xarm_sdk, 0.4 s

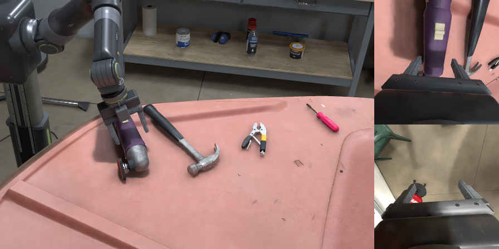R 641 -233 1126, 0 0 -100, 0 100 0, 110. L 453 603 1366, -5 28 -96, -46 84 27, 77. Camera 1607 913 2316, -79 -10 -61, -16 99 3
right.set_servo_cartesian([641.4, -232.8, 1126.1, -179.8, -0.1, -180.0])
right.set_gripper_position(850)
left.set_servo_cartesian([452.7, 603.4, 1366.2, 164.2, 5.2, -152.8])
left.set_gripper_position(592)

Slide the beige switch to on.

right.set_servo_cartesian([641.2, -234.2, 1125.9, -179.9, -0.1, -180.0])
left.set_servo_cartesian([425.2, 583.8, 1423.1, 167.7, 1.4, -150.7])
left.set_gripper_position(308)
